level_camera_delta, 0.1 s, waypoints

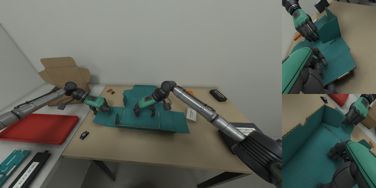R 13 434 343, -1 100 2, -100 -1 7, 68, tips 15 5 124, 21 89 125, 4 89 125, -12 90 122, -28 92 108. L -231 446 359, 20 98 -2, -97 20 11, 23, tips 16 -20 107, 17 -74 107, 7 -44 74, -10 -40 66, -21 -39 60. Base. Head 7 29. Camera 451, -1 63 78, 100 2 0

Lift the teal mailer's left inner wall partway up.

R503511500499501500499t500500501i500500500m500499501r500500500l500500500 L517483501500500494495t500497500i500506500m500500500r500500500l500500500 B500500499 E501500
